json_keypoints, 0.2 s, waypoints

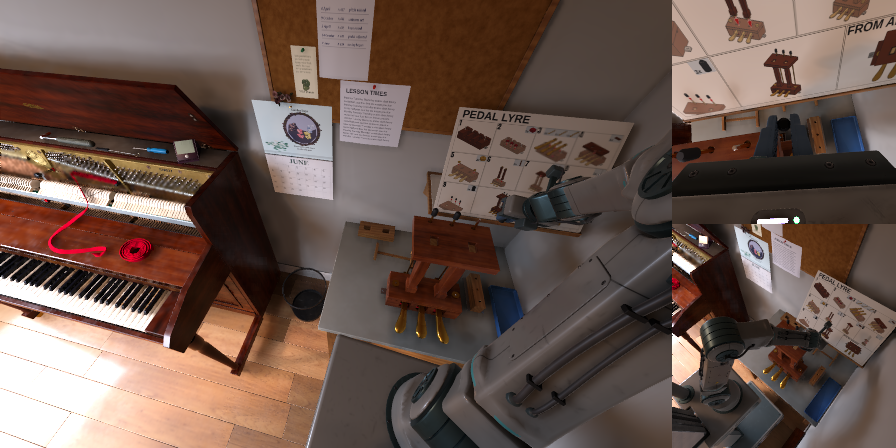R 566 -157 419, 55 6 -83, -1 -100 -8, 15. Base. Camera -2 171 920, 62 18 -76, 28 -96 0
{"arm": {"points": [499.8, -164.2, 519.5, 565.8, -139.6, 420.8, 565.6, -174.0, 418.1]}, "base": [0.0, 0.0, 0.000]}

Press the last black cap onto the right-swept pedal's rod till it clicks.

{"arm": {"points": [496.8, -114.8, 544.1, 560.1, -100.1, 442.8, 561.0, -120.0, 442.4]}}
